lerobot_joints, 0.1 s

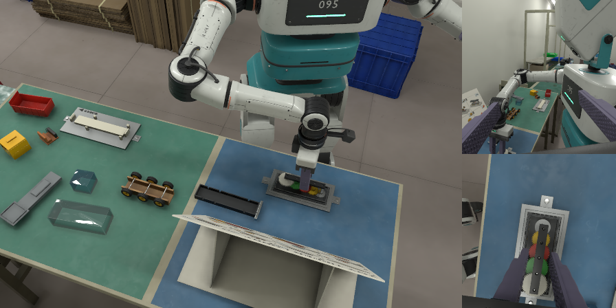R joints 83 25 -97 101 -99 78 10, 429 -53 59, 3 6 -100, 92 -38 0, 34. L joints 26 56 24 110 -29 94 -22, 288 245 482, -10 -99 -9, -98 8 20, 128. Torso joints 378. Camera 1033 -309 982, -61 5 -79, 7 100 1
{"right_j1.pos": 82.7, "right_j2.pos": 25.1, "right_j3.pos": -96.8, "right_j4.pos": 101.3, "right_j5.pos": -99.3, "right_j6.pos": 77.7, "right_j7.pos": 10.0, "right_grip.pos": 27, "left_j1.pos": 26.2, "left_j2.pos": 56.3, "left_j3.pos": 23.9, "left_j4.pos": 109.5, "left_j5.pos": -28.9, "left_j6.pos": 93.9, "left_j7.pos": -22.2, "left_grip.pos": 100, "t1.pos": 377.8}

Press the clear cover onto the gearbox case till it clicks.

{"right_j1.pos": 83.3, "right_j2.pos": 25.3, "right_j3.pos": -96.3, "right_j4.pos": 101.8, "right_j5.pos": -98.7, "right_j6.pos": 78.3, "right_j7.pos": 10.3, "right_grip.pos": 27, "left_j1.pos": 26.2, "left_j2.pos": 56.3, "left_j3.pos": 23.9, "left_j4.pos": 109.5, "left_j5.pos": -28.9, "left_j6.pos": 93.9, "left_j7.pos": -22.2, "left_grip.pos": 100, "t1.pos": 378.0}
